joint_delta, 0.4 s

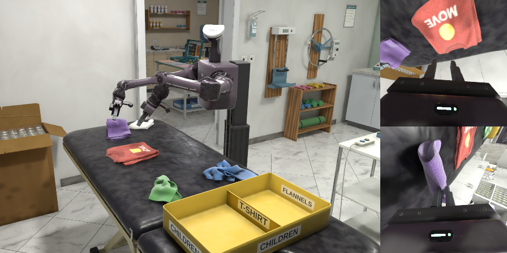R joints 70 40 -71 59 -55 33 108, 659 -145 945, 22 81 -54, -17 58 80, 8. L joints 99 61 -93 120 -68 -18 134, 537 194 1020, 55 -13 -82, 22 98 0, 34. Torso joints 721. Base. Camera 724 1973 1576, -24 -92 -31, -97 25 2

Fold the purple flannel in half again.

R542453379315507639419497 L499500499500501499499500
